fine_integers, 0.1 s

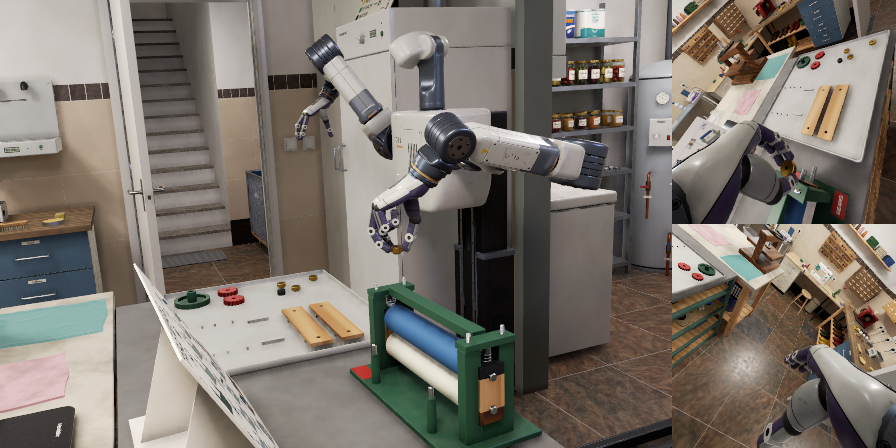R 193 -596 379, 0 0 -100, 100 0 0, 96, tips 15 -12 123, 21 106 124, 4 106 125, -13 107 122, -28 104 102. L 434 518 232, 0 -1 -100, -77 64 0, 16, tips 16 -30 124, 24 -61 125, 6 -62 125, -10 -43 56, -22 -41 51. Base. Camera 914 1488 501, -34 -92 -20, -93 36 -6
19299,-59559,37944,22210,22212,2,9600,1493,-1204,12306,2112,10565,12424,394,10632,12532,-1255,10668,12163,-2811,10437,10222,43383,51824,23159,13301,-28396,63,1639,1627,-3032,12388,2423,-6120,12497,600,-6221,12469,-1008,-4260,5604,-2200,-4143,5064,0,0,0

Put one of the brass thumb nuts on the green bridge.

19332,-59574,37940,22209,22213,-8,9600,1492,-1200,12307,2112,10562,12425,393,10631,12533,-1256,10666,12164,-2811,10436,10223,43543,54544,21179,13885,-28187,-67,145,1725,-4627,11887,2258,-5259,12225,584,-5485,12178,-1040,-4202,5570,-2166,-4144,5050,-9,0,1
